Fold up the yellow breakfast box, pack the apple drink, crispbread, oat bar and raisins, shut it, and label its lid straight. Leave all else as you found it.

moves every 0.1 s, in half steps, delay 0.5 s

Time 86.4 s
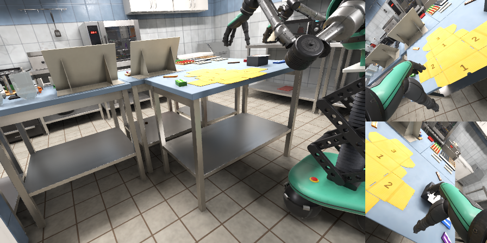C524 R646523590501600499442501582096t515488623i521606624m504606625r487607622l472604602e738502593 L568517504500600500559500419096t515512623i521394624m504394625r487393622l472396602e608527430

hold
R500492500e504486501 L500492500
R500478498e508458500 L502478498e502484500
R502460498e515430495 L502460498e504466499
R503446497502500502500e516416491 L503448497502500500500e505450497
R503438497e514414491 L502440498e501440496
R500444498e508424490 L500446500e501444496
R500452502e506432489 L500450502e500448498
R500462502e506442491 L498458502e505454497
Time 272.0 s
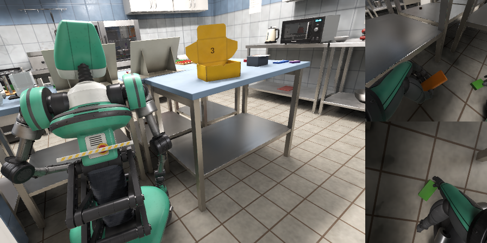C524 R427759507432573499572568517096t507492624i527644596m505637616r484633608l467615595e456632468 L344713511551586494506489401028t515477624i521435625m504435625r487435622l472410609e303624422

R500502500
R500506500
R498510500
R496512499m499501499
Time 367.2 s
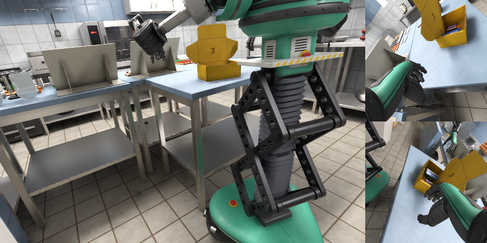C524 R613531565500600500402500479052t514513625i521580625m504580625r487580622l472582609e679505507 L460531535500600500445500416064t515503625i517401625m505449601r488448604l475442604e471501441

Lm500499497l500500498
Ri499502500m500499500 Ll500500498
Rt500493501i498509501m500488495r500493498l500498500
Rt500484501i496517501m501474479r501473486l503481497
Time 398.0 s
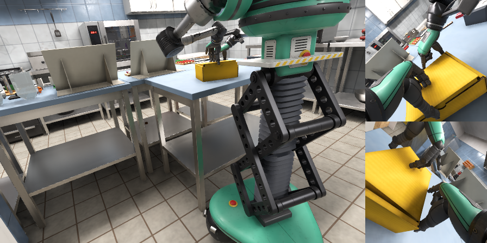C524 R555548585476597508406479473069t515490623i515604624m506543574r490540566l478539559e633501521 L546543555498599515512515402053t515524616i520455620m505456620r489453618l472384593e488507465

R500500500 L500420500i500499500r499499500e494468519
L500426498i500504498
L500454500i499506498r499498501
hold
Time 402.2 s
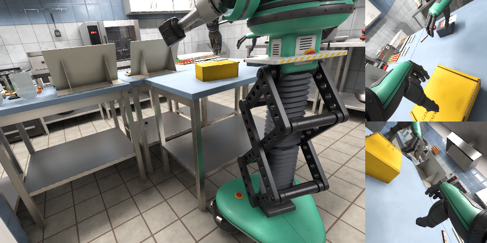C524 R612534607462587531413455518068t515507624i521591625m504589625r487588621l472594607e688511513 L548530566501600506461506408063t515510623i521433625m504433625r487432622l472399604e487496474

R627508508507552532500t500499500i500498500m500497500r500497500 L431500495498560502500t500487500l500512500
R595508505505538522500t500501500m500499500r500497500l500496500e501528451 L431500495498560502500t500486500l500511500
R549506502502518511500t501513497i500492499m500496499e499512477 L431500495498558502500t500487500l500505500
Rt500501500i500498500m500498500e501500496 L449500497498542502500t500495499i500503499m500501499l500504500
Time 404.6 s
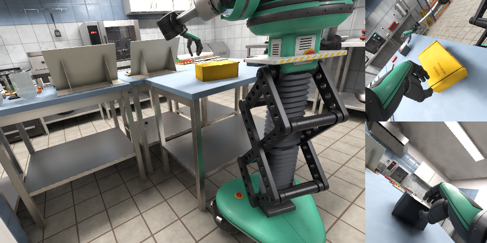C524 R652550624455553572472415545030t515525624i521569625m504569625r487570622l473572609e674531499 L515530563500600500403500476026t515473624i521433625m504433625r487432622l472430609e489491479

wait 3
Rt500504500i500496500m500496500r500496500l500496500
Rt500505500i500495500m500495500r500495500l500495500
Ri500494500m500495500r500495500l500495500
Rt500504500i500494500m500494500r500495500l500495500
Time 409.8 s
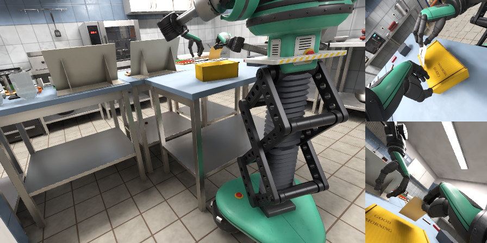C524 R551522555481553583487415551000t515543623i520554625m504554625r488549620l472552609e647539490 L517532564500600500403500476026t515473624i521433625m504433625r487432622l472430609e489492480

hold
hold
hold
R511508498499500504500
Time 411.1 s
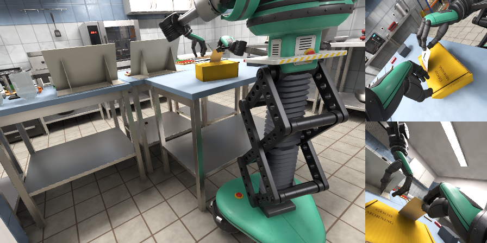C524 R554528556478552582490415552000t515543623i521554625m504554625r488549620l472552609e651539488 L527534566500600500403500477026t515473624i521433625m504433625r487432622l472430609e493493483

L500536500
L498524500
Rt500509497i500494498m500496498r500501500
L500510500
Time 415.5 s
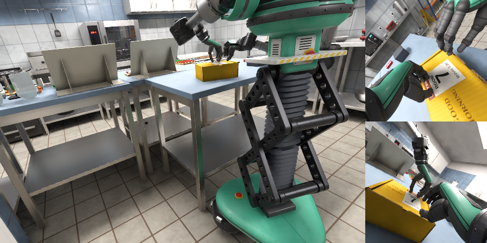C524 R567534541482577561484436575022t515528625i521565625m504565625r488566621l472567609e660542478 L548543571500600501403500476026t515474624i521433625m504433625r487432622l472430609e502498489

R577462541487500495500
R540480521 L500498500
hold
hold
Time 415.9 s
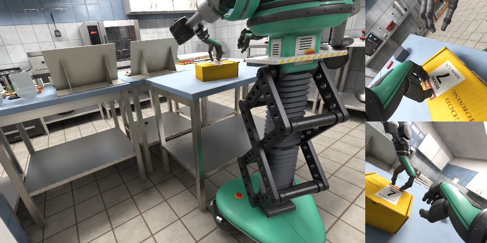C524 R588525547484583553482445581022t515528625i521565625m504565625r488566621l472567609e675538481 L548539571500600500403500477027t515474625i521433625m505433625r487432622l472430609e501497489

R496500499500502500500
hold
hold
hold
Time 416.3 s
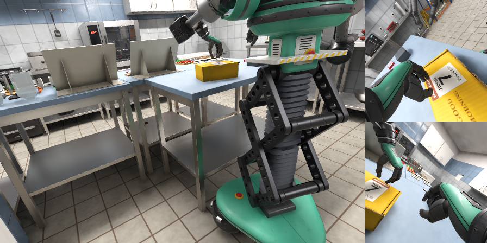C524 R599520552485587548481450584022t515528625i521565625m504565625r488566621l472568609e681535484 L548538571500600500403500477026t515474624i521433625m504433625r487432622l472430609e501496489

hold
L502516498
L504530499
L504536499e502506498
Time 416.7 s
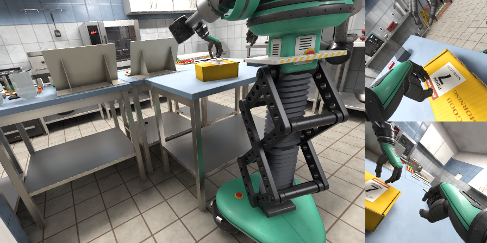C524 R598520552486587548481450585022t515528625i521565625m504565625r488566621l472568609e680535484 L548538571500600500403500477026t515474624i521433625m504433625r487432622l472430609e501496489

L502526498e498504498
L503514484
L507508469
L509510459t502500500
L509510457
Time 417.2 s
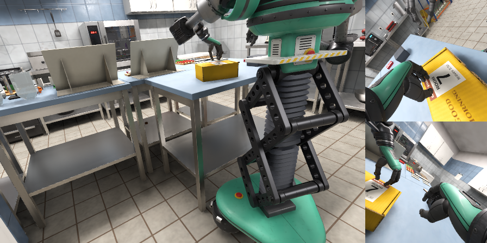C524 R598520552486587548481450585022t515528625i521565625m504565625r488566621l472568609e680535484 L548543571500600500403500477026t515474624i521433625m504433625r487432622l472430609e501498489

L509508457t503501500
L507508457t504501501
L509508457
L509508457
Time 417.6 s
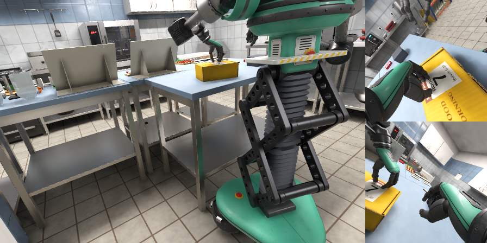C524 R598520552485587548481450585022t515528625i521565625m504565625r488566621l472568609e680535485 L549544566500600501403500477026t513473624i521433625m504433625r487432622l472430609e498499486

L509510457t504501501
L507506459
L504486472t504502501
L501466486
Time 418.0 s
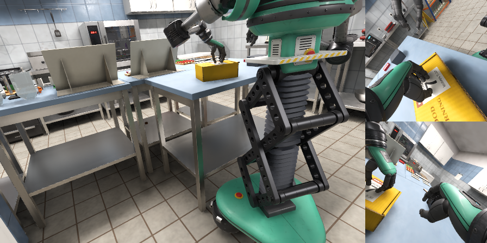C524 R598520552485587548481450585022t515528625i521565625m504565625r488566621l472568609e680535485 L551544559500600501403500477025t514473624i521433625m504433625r487432622l472430609e494500480

L500466498t500501500
Lt498499499
hold
hold
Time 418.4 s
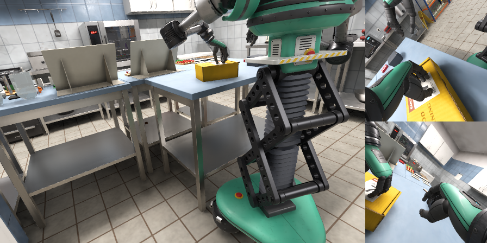C524 R598520552485587548481450585022t515528625i521565625m504565625r488566621l472568609e680535485 L553544551500600500403500477026t516474625i521433625m504433625r487432622l472430609e491501476

Lt499500500
Rt500494500i500506500m500506500r500506500l501506500 L492480498t499506500i500494500m500494500r500494500l500495500
Rt500489500i500512500m500511500r500511500l501512500 L479444493t500512500i500489500m500489500r500489500l500489500e484472497
Rt500484500i500516500m500516500r500512501l500515500 L452428487t500516500i500485500m500484500r500488500l501486500
Rt500486500i500513500m500513500r500513500l500513500 L424440481i500489500r500489500l501491500
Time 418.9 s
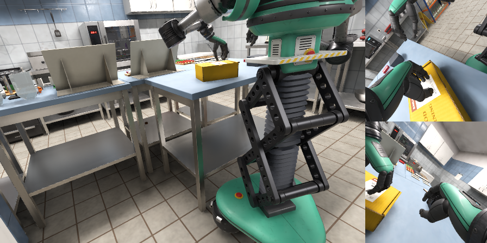C524 R598520552486587548481450585022t515528625i521565625m504565625r488566621l472568609e680535485 L553539551500600500403500477026t516474624i521433625m504433625r487432622l472430609e490499476

Rr500509500 L403462475
L395470473l500498500
L395474473
L397472475
L397472475498500502500e476472458
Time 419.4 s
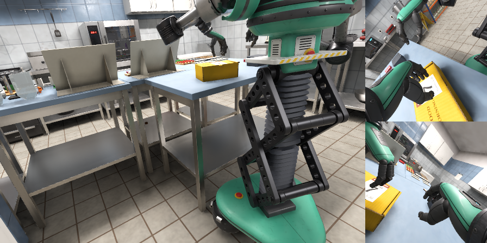C524 R598520552485587548481450585049t515515625i521579625m504579625r488578622l472582609e680535485 L547529550500600500403500477053t515487624i521419626m504419625r487420622l473417609e485494473

L397472475
L416478480
L456488488
hold
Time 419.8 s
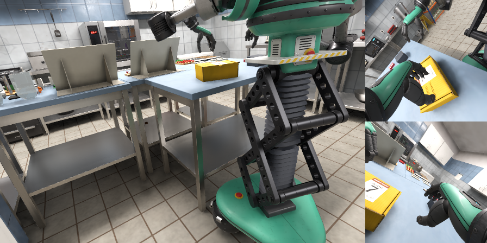C524 R598520552485587548481450585060t515509625i522584625m504584625r488585622l472587609e680535485 L526523544501600501403501476060t515491624i521416625m504416625r487415622l473414609e479490463

hold
hold
hold
hold
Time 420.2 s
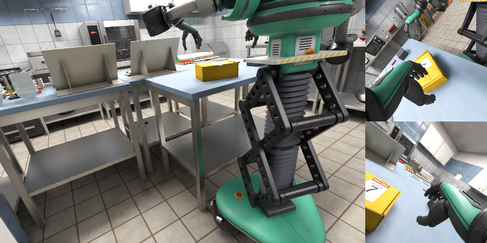C524 R598520552486587548481450585060t515509625i522584625m504584625r488585622l472587609e680535485 L508518540501600500403501476060t515491624i521416625m504416625r487415622l473414609e476486457

hold
hold
hold
hold
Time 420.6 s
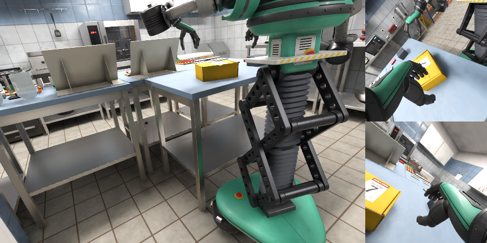C524 R598520552486587548481450585060t515509625i522584625m504584625r488585622l472587609e680535485 L508518540500600500403500476060t515491624i521416625m504416625r487415622l473414609e476486457

hold
hold
hold
hold
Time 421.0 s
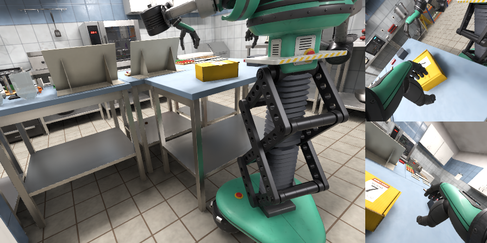C524 R598520552486587548481450585060t515509625i522584625m504584625r488585622l472587609e680535485 L507518540500600500403500476060t515491624i521416625m504416625r487415622l473414609e476486457

hold
hold
hold
hold
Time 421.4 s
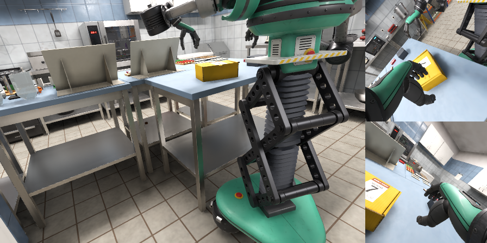C524 R598520552486587548481450585060t515509625i522584625m504584625r488585622l472587609e680535485 L508518540500600500403500476060t515491624i521416625m504416625r487415622l473414609e476486457

done
